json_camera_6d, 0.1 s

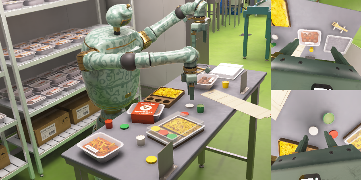R 280 24 1565, 9 92 39, -1 39 -92, 55. L 374 -276 1806, 8 92 38, 65 -34 68, 110. Base. Camera 721, -9 -92 -38
{"right": {"position": [0.280, 0.024, 1.565], "rotation": [0.996, -0.079, -0.041, -0.007, 0.391, -0.920], "gripper": 0.055}, "left": {"position": [0.374, -0.276, 1.806], "rotation": [-0.759, -0.191, 0.622, 0.646, -0.344, 0.682], "gripper": 0.110}, "base": [0.000, 0.000, 0.000]}

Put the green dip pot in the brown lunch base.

{"right": {"position": [0.280, 0.024, 1.564], "rotation": [0.996, -0.080, -0.041, -0.007, 0.391, -0.920], "gripper": 0.055}, "left": {"position": [0.373, -0.277, 1.806], "rotation": [-0.759, -0.191, 0.623, 0.646, -0.345, 0.681], "gripper": 0.110}, "base": [0.018, -0.004, 0.000]}
